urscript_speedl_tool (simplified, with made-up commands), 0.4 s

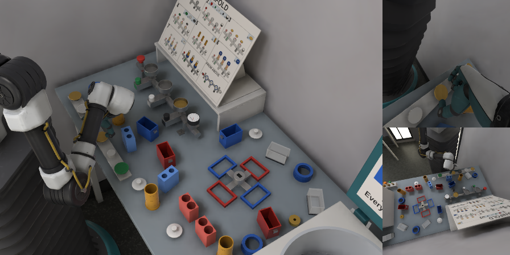R -311 1139 1004, 0 100 0, -86 0 50, 35, tips 15 13 111, 15 81 112, 6 44 75, -10 40 66, -21 39 60. Base. Camera 1186, 0 74 67, 100 0 0

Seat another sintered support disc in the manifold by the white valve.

speedl(in_tool([0.001, 0.001, 0.007, 0.00, 0.00, 0.00]), a=5)
rq_move(163)
set_thumb([0.000, 0.000, 0.000])
set_index([0.000, 0.000, 0.000])
set_middle([0.000, 0.000, 0.000])
set_ring([0.000, 0.000, 0.000])
set_little([0.000, 0.000, 0.000])
set_base([0.000, 0.000, 0.000])
